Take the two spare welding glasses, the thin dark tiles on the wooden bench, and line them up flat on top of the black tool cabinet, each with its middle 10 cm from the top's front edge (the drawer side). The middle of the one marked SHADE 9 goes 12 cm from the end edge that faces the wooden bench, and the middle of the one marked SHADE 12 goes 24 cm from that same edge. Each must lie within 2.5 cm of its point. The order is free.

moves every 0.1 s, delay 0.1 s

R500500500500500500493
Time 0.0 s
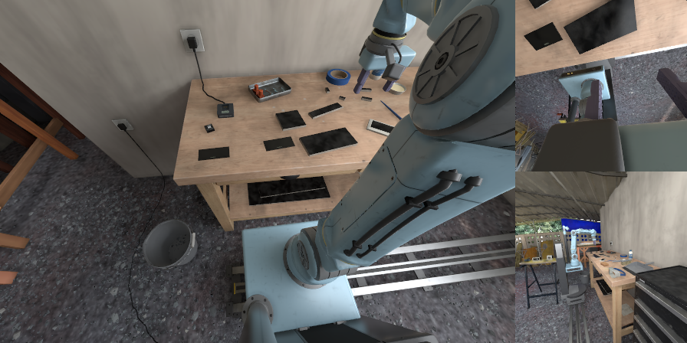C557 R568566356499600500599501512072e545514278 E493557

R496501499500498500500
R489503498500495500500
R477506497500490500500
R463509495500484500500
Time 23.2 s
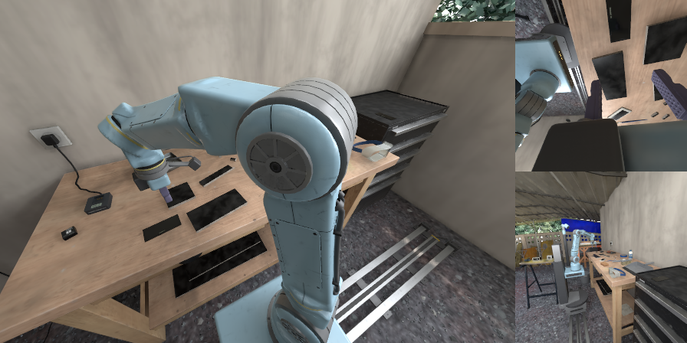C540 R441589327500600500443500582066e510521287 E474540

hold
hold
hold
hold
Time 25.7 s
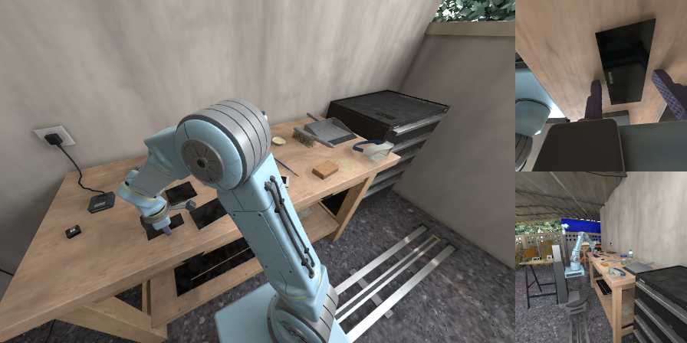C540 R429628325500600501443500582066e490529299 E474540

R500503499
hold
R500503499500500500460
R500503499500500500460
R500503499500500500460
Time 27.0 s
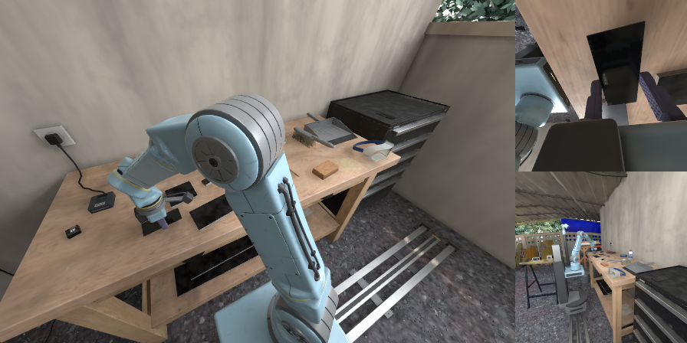C540 R430613325499600501446499584050e498525294 E474540

R524457522499524499500
R529467527500530500500
R533476531500532500500
R535482532500532500500
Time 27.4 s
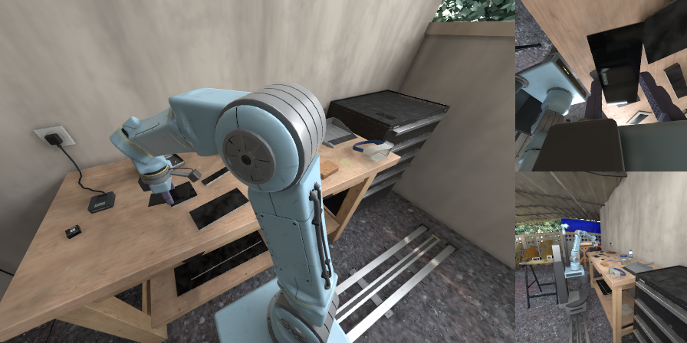C540 R441595335500600500482500598050e507523291 E474540

R536487534500532500500
R537491534500532500500
R538494534500532499500
R538496535500532499500
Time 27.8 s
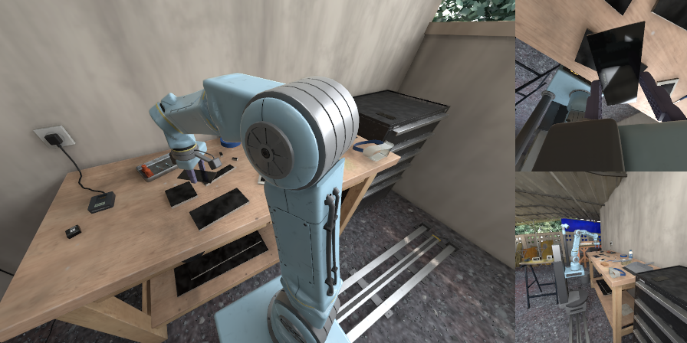C540 R457590350499600500531500595050e512522292 E474540

R538498535500532500500
R537500535500532500500
R536500534500531500500
R533500531500528500500
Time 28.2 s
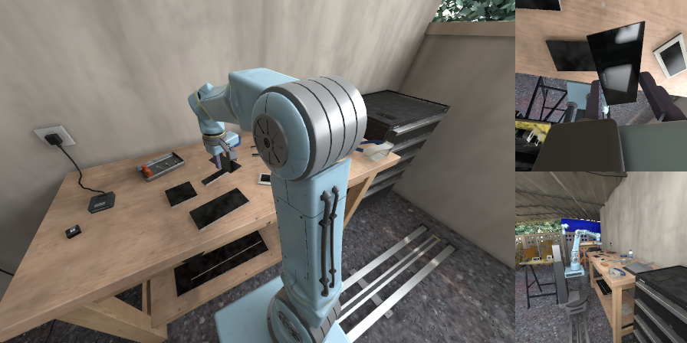C540 R474589365500600500573500569050e513522296 E474540

R526500523501521500500
R516500514501513499500
R507500506500506499500
hold
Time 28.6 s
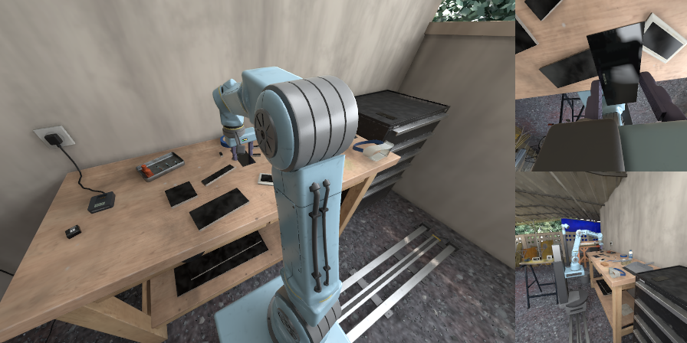C540 R484589374500600500589500546050e513523299 E474540

hold
hold
B500499500
B500496500
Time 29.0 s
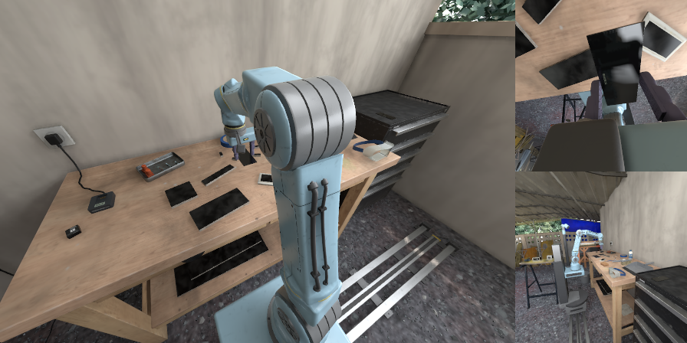C540 R484589374500600500589500546050e513523299 E474540

B500492500
B500487500
B500483500
B501479500
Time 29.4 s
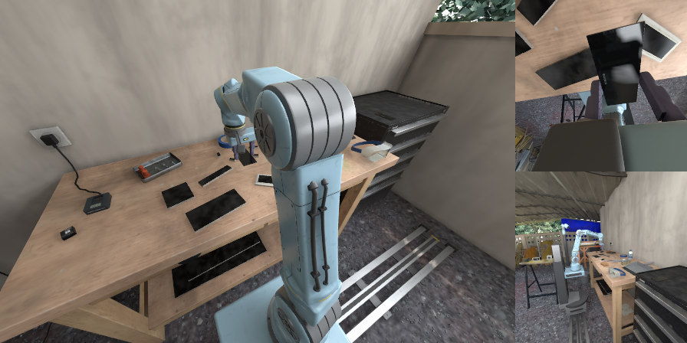C540 R484589374500600500589500546050e513523299 E474540

B501474500
B500470500
B500467499
B500463499
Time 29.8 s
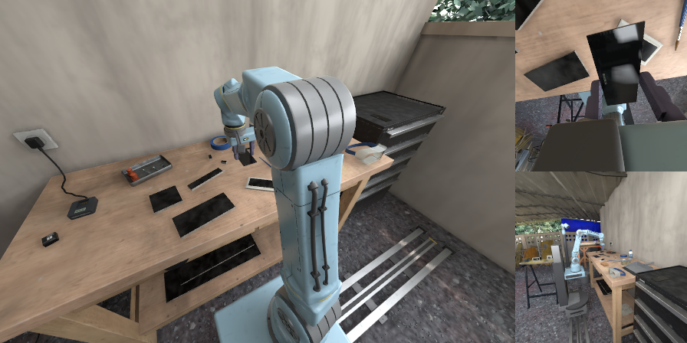C540 R484589374500600500589500546050e514523299 E474540

B500460500
B500456500
B501452500
B501449499
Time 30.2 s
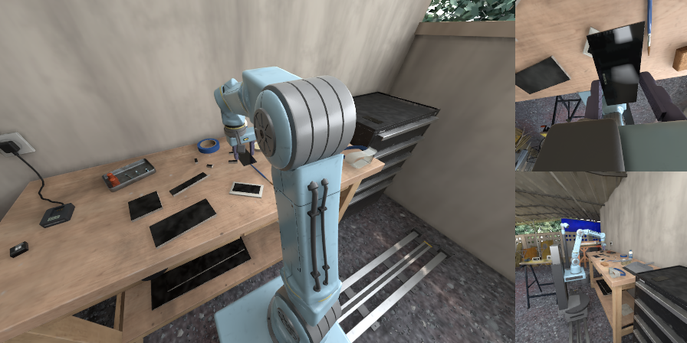C540 R484589374500600500589500546050e513523300 E474540

B500446499
B500443500
B501441500
B501438499
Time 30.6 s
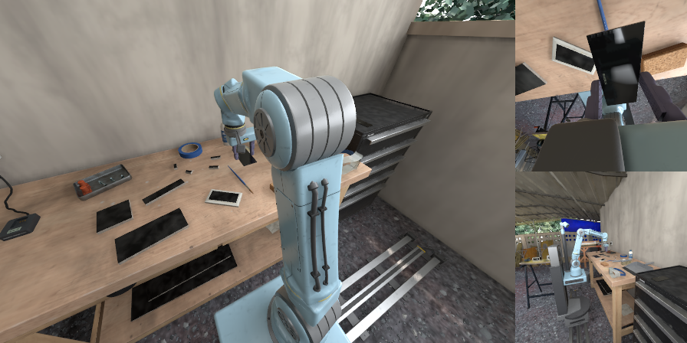C540 R484589374500600500589500546050e514523300 E474540

B500437499
B501435500
B501433500
B500431499
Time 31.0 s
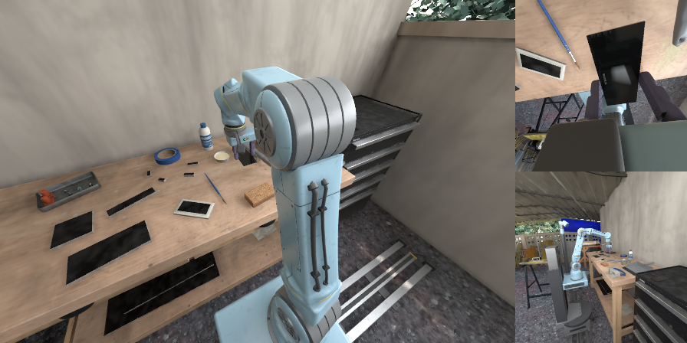C541 R484589374500600500589500546050e514523299 E474540

B501430499
B502429499
B501428500
B500428500
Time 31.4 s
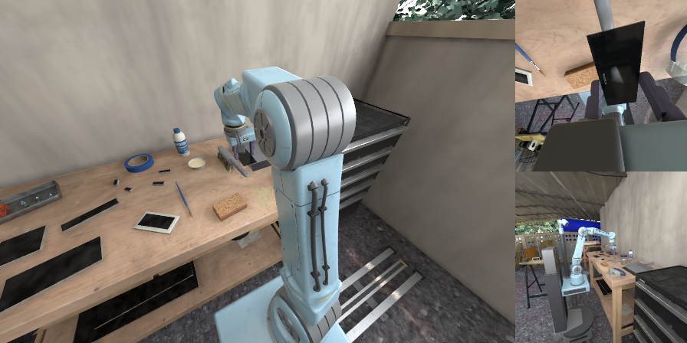C541 R484589374500600500589500546050e513523299 E474540

B501427499
B502427499
B501428499
B501429500
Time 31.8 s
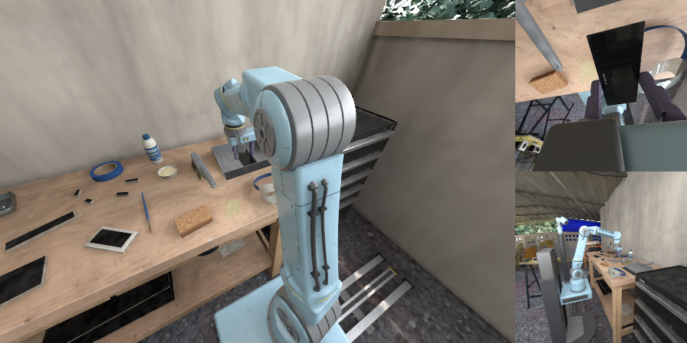C540 R484589374500600500589500546050e513523299 E474540

B501430500
B501430499
B501433499
B501433500
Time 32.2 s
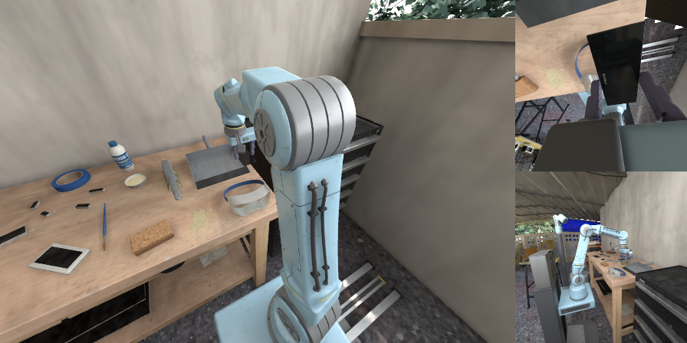C541 R484589374500600500589500546050e514523299 E474540

B502435500
B501437499
B500441499
B501443500
